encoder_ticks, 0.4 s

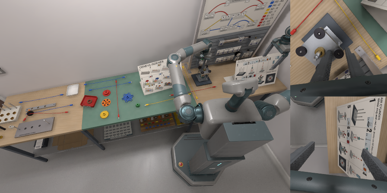R joints 141 65 -112 99 -65 111 -56, 487 -465 345, 0 0 -100, 100 1 0, 128. L joints 102 10 -94 76 -78 91 -139, 661 -14 157, 0 0 -100, 41 91 0, 36. Torso joints 604. Base. Camera -381 449 1192, 58 6 -82, -1 -100 -8
3651,2788,774,3177,1305,3309,1414,128,3209,2161,977,2909,1161,3080,470,36,604,0,0,2048

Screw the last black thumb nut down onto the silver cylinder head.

3652,2788,774,3177,1305,3310,1415,128,3212,2159,973,2906,1165,3079,533,41,604,0,0,2048
